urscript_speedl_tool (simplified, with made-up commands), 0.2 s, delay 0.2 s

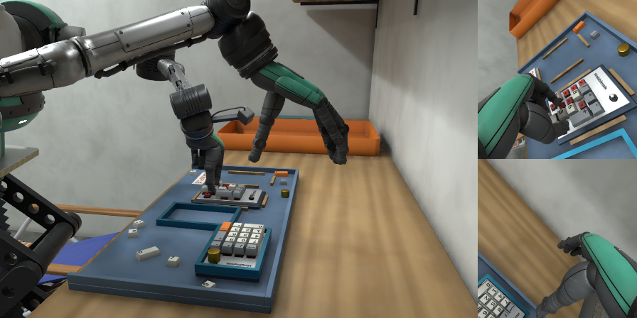R 81 152 580, 0 100 0, 100 0 5, 96, tips 15 -12 123, 21 106 124, 4 106 125, -13 107 122, -28 104 102. L -57 295 864, -1 100 0, -18 -1 -98, 15, tips 15 -26 124, 15 -69 125, 7 -43 71, -10 -40 61, -22 -40 56. Base. Camera 347, 0 27 96, 100 1 0

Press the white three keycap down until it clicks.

right: speedl(in_tool([0.000, 0.000, 0.000, 0.00, 0.00, 0.00]), a=5)
right: rq_move(0)
right: set_thumb([0.000, 0.000, 0.000])
right: set_index([0.000, 0.000, 0.000])
right: set_middle([0.000, 0.000, 0.000])
right: set_ring([0.000, 0.000, 0.000])
right: set_little([0.000, 0.000, 0.000])
left: speedl(in_tool([-0.007, 0.062, -0.017, -0.29, -0.02, 0.00]), a=5)
left: rq_move(215)
left: set_thumb([0.000, 0.000, 0.000])
left: set_index([0.000, 0.000, 0.000])
left: set_middle([0.000, 0.000, 0.000])
left: set_ring([0.000, 0.000, 0.000])
left: set_little([0.000, 0.000, 0.000])
set_base([0.000, 0.000, 0.00])
